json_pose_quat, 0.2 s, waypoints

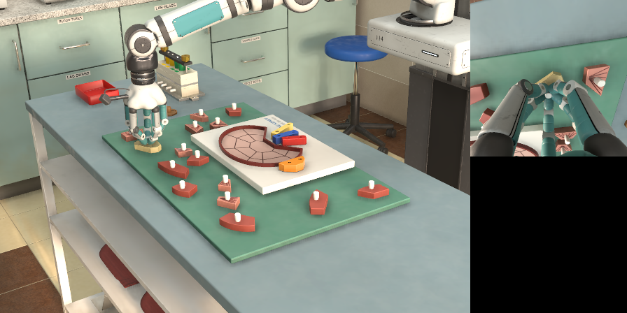R 793 -206 881, 3 -1 -100, -90 -44 -2, 8, tips 0 -12 146, 11 -4 145, 7 9 146, -7 10 146, -12 -4 145. Base. Camera 1436 1347 1586, -45 -79 -42, -86 52 -4
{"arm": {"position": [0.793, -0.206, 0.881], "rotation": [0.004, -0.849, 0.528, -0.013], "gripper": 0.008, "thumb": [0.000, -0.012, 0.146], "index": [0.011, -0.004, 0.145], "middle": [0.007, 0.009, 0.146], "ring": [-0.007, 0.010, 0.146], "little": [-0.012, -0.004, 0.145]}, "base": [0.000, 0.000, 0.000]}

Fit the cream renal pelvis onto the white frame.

{"arm": {"position": [0.793, -0.205, 0.891], "gripper": 0.000, "thumb": [0.000, -0.008, 0.144], "index": [0.005, -0.002, 0.142], "middle": [0.003, 0.004, 0.142], "ring": [-0.003, 0.004, 0.142], "little": [-0.006, -0.002, 0.142]}}
